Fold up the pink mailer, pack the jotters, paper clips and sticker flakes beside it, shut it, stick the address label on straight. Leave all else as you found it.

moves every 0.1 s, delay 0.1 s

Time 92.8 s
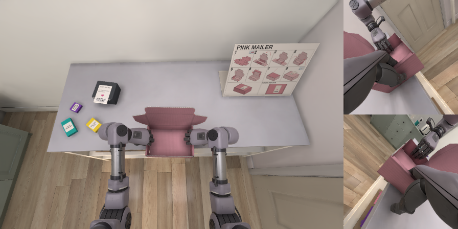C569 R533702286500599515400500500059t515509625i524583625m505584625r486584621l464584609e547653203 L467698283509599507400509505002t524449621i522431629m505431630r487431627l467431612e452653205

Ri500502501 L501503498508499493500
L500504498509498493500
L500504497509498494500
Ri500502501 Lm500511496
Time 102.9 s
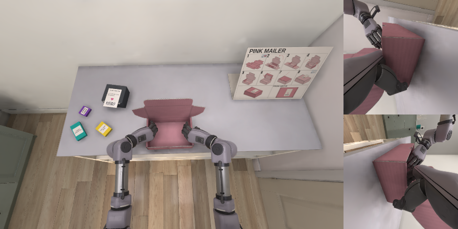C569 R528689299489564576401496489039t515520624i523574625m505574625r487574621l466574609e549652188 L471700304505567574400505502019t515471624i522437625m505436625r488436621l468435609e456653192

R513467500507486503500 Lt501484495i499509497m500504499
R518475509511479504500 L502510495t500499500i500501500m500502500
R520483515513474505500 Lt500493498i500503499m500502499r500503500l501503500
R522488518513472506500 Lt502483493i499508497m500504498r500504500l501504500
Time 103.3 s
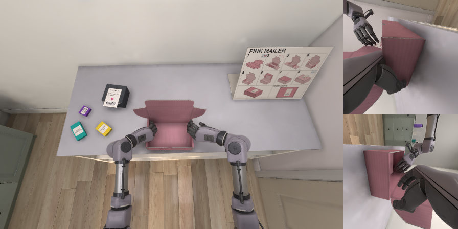C569 R534678302465552578408494462039t515520624i523574625m505574625r487574621l466575609e574652196 L471700303504567574400505501011t515465623i522441624m505438625r488438621l469437609e456653192

R522489520512473506500 Lt502479492i499511496m500506498r500505500l501505500
R519490524512475505500 Lt502482493i499509497m500504499
R514491525510479505500 Lt502484494r500504499
R498494513506488503500 L500509496t502488496i500506499m500502500
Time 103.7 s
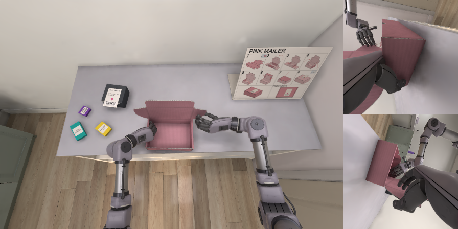C569 R540673312435536567427497432039t515520624i523574625m505574625r487574621l466575609e589647217 L471700303505567574400505502005t515462622i521443624m505441624r488441622l469440610e456653192

R485498498 Lt501493498i500503499m500501500r500503499
R482501479 Lt501496499i500501500m500499501r500502499
R487500467 Lt500498500i500501500
R485498464 Lt500501500i500500501m500498500
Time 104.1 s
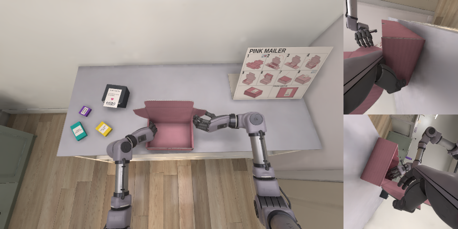C569 R535672306433534566430498429041t514518624i523574625m505574625r487574621l466575609e586649213 L471700303505567574400505502007t515463623i521442624m505441624r488441622l469441610e456653192

R476495469t501501500 Lt500501500i500499500m500498500r500501500
R468493481t501503500 Lt500502500
R463493491 Lt500501501m500501501
R462494502t501507500
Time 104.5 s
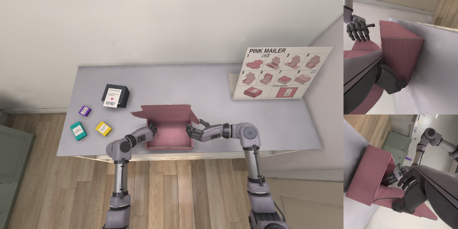C569 R525670298433534566429498429045t515514625i523574625m505574625r487574621l466575609e581651205 L470700303505567574400505503010t515465623i521441624m505439624r488442622l470442609e455653192

R468495507t500507500 Lt500498500i500499500m500501500r500496500l499495500
R495498503t500507499 Lt500502501i500497501m500498500
R525501497t500508499 Lt500503501m500498500
R546502499
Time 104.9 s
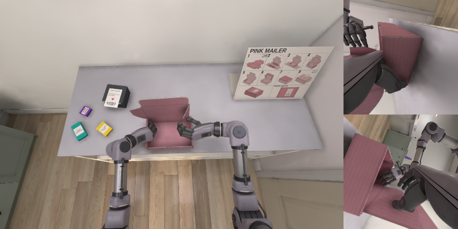C569 R520668299433534566429498429038t516521624i523574625m505574625r487574621l466575609e572653205 L470700303506567574400505503013t515467625i522439625m505439625r488439622l469437609e455653192

R548501505499501500500t499503500 Lt500501500r500499500
R533503501495510499500t499500500
R517507489491519497500t499497500
R506511479489523495500t500496500
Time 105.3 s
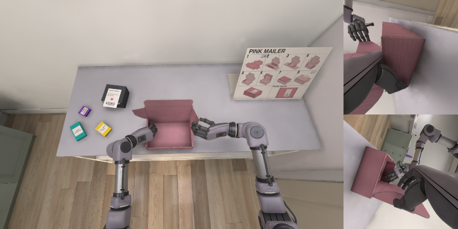C569 R535670299443540571421495439037t515522624i523574625m505574625r487574621l466575609e588648200 L471700303505567574400505502015t515469625i522438625m505438625r488438622l469437609e456653192

R502511479488524495500
R501510479488525496500
R500509479489525496500
R501509480489524495500
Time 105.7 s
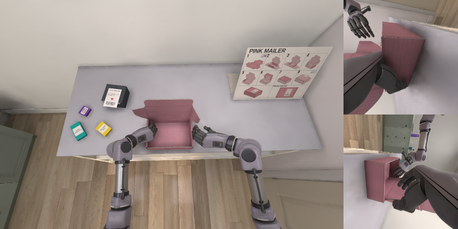C569 R537674291472556578405493471040t515520624i523574625m505574625r487574621l466575609e576649182 L471700303505567574400505502015t515468625i522438625m505438625r488438622l469437609e456653192

R501509483490522495500
R501506489494514497500
R501502495498505499500
hold
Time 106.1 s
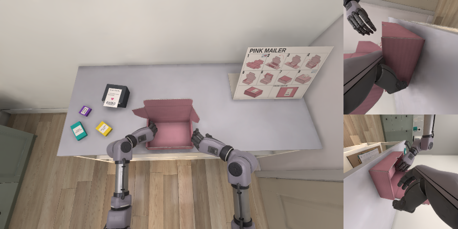C569 R538677286491564577400495492040t515519624i523574625m505574625r487574621l466575609e560648174 L471700303504567574400505502015t515468625i522438625m505438625r488438622l469437609e456653192

hold
R499501499
hold
L500505497t500503500i500497500m500497500r500497500l499497500
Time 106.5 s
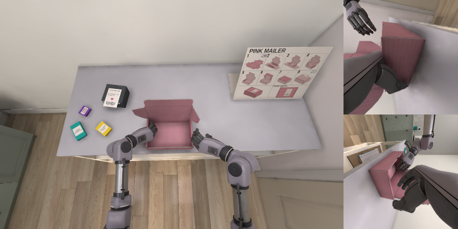C569 R538677287491564576400495492040t515519624i523574625m505574625r487574621l466575609e560648174 L471700303505567574400505502015t515468625i522438625m505438625r488438622l469437609e456653192

L500498498t500506500i501493500m500493500r499494500l499494500
L500487499t500509500i501490500m500491500r499491500l498491500
R500500499 L500475499504500499500t500511500i501489500m500489500r499490500l498490500
L500467500503500498500t500511500i501489500m500489500r499489500l498489500
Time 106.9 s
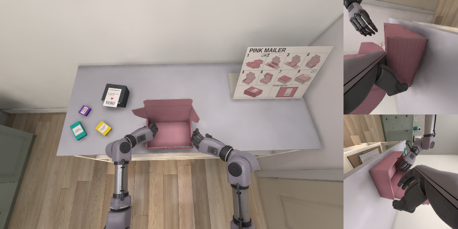C569 R538677286491564576400495492040t515519624i523574625m505574625r487574621l466575609e560648174 L471695303505565576400505502034t515477625i523428625m505428625r487428622l467428609e456653191

L500465500502500498500t500511500i501489500m500489500r499489500l498491500
L497467497498499498500t500511500i501490500m500489500r499489500l498492500
L492472493493496497500t500512500i501490500m500489500r499489500l498492500
L483478487486492496500i501492500
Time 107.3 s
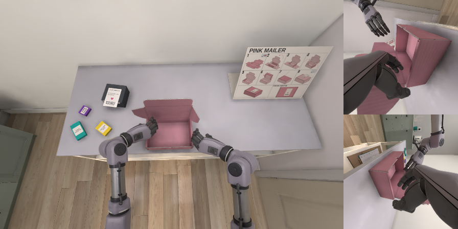C569 R538677286491564576400495492040t515519624i523574625m505574625r487574621l466575609e560648174 L469681302505567574400508500062t515491625i524415625m505414625r486414622l464415610e457652190

L475486481478488496500
L469492477472485496500l500498499
L467494476471484495500l499498499
L466494476470484495500
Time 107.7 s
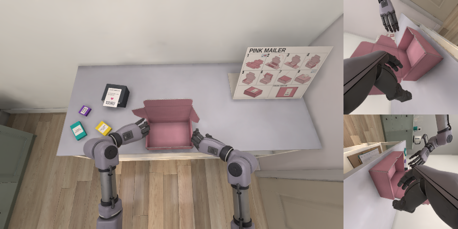C569 R538677286491564576400495492040t515519624i523574625m505574625r487574621l466575609e560648174 L457677291499589546403510477071t515496625i524410625m505410625r485410622l463412609e446653190

L466495477470484495500l500501501
L468495479472485495500
L471496481476487496500l500500501
L480498486483490497500l500499500
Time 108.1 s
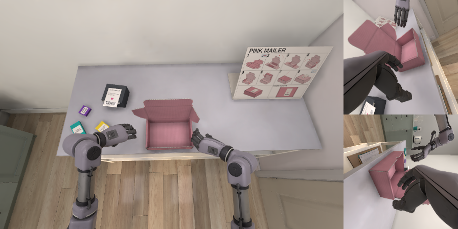C569 R538677286491564576400495492040t515519624i523574625m505574625r487574621l466575609e560648174 L444676281499600508411503455071t515496625i524410625m505410625r485410622l463412609e423650191

L491499493491495498500
hold
Ll500499500
L500501500
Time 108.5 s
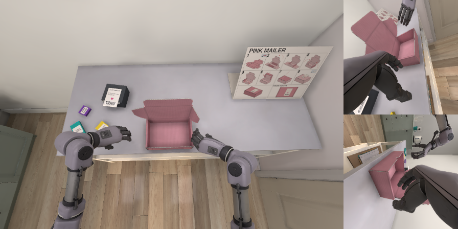C569 R538677286491564576400495492040t515519624i523574625m505574625r487574621l466575609e560648174 L442675279500600500413500451071t515496625i524410625m505410625r485410622l463410609e417648192

B501496500
B504484499
B508470499
B511462498
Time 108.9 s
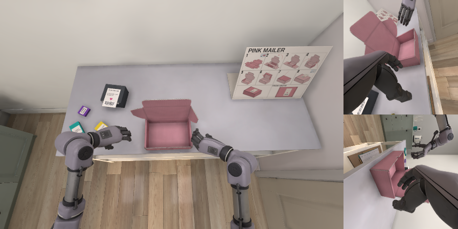C569 R537677286491564576400495492040t515519624i523574625m505574625r487574621l466575609e560648174 L441676279500600500413500451071t515496625i524410625m505410625r485410622l463411609e417648192

B510465498
B507477499
hold
hold
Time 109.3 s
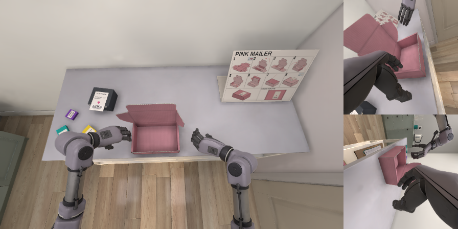C569 R538677286491564576400496492040t515519624i523574625m505574625r487574621l466575609e560648174 L442676279500600500413500451071t515496625i524410625m505410625r485410622l463411609e417648192

hold
hold
hold
hold
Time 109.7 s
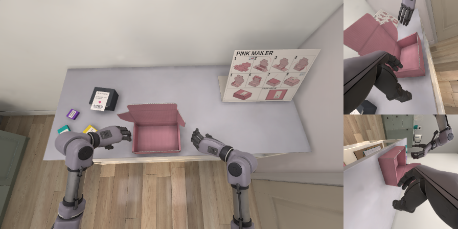C569 R538677286491564576400495492040t515519624i523574625m505574625r487574621l466575609e560648174 L442676279500600500413500451071t515496625i524410625m505410625r485410622l463411609e417648192

L482500503500499500500
L463500507
L445500510500498500500
L440500511500497500500
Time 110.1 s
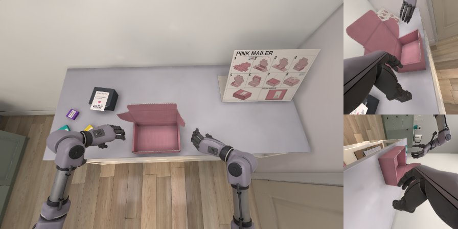C569 R538677286491564576400495492040t515519624i523574625m505574625r487574621l466575609e560648174 L429676281500600500414500449071t515496625i524410625m505410625r485410622l463411609e397638192

L438500511500497500500
L437501511500497500500
L436502512500497500500
L437504513500497500500
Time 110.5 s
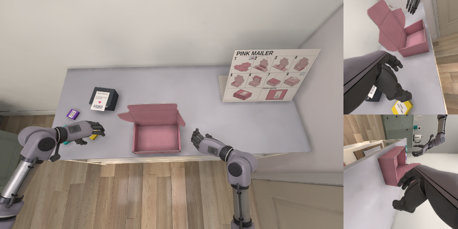C569 R538677286491564576400495492040t515519624i523574625m505574625r487574621l466575609e560648174 L403676286500600500416500446071t515496625i524410625m505410625r485410622l463411609e376617196

L438506512500497501500
L439508512501497501500
L438510511500497500500
L439511511500497500500
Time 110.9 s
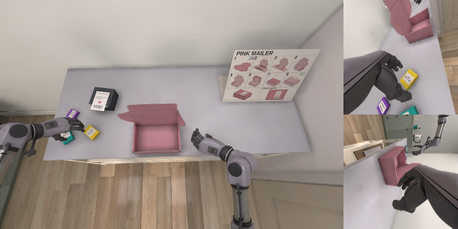C569 R538677286491564576400495492040t515519624i523574625m505574625r487574621l466575609e560648174 L380679291500600500418500443071t515496625i524410625m505410625r485410622l463411609e374613201

L447517510500497501500
L459523508
L474527505
L484524504
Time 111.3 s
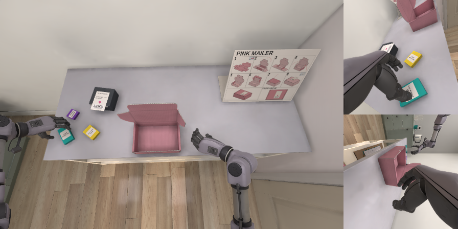C569 R538677286491564576400495492040t515519624i523574625m505574625r487574621l466575609e560648174 L359687295501600500420501440071t515496625i524410625m505410625r485410622l463411609e380619218

L490518502
L493513501
L497507500
hold
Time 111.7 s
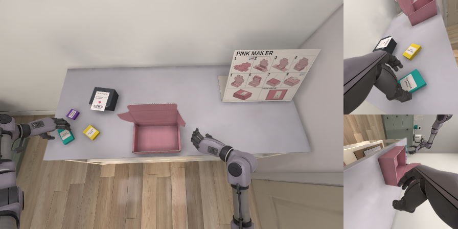C569 R538677286491564576400495492040t515519624i523574625m505574625r487574621l466575609e560648174 L355693295500600500420500440071t515496625i524410625m505410625r485410622l463411609e383620225

hold
hold
hold
L500500501
L500500502
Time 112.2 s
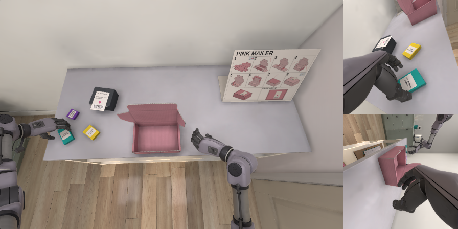C569 R538677286491564576400495492040t515519624i523574625m505574625r487574621l466575609e560648174 L355693295500600500420500440071t515496625i524410625m505410625r485410622l463411609e383620225

hold
hold
hold
L501510501
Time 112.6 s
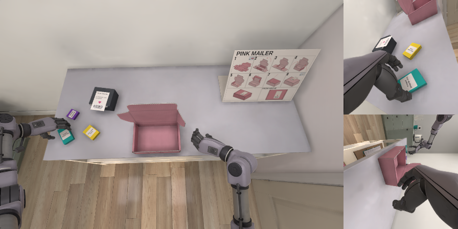C569 R538677286491564576400495492040t515519624i523574625m505574625r487574621l466575609e560648174 L355693296500600500420500440071t515496625i524410625m505410625r485410622l463411609e383620225

L501520501500500499500
L501524501
L501520501500501500500
L500511500
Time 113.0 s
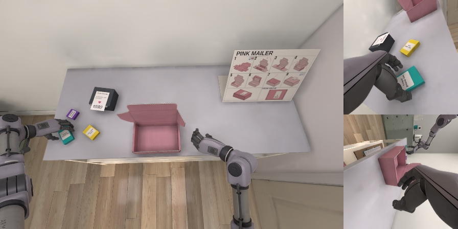C569 R538677286491564576400495492040t515519624i523574625m505574625r487574621l466575609e560648174 L356701296501600500420501440071t515496625i524410625m505410625r485410622l463411609e387620235

L500505500
hold
hold
Li500502500m500502500r500501500l500501500
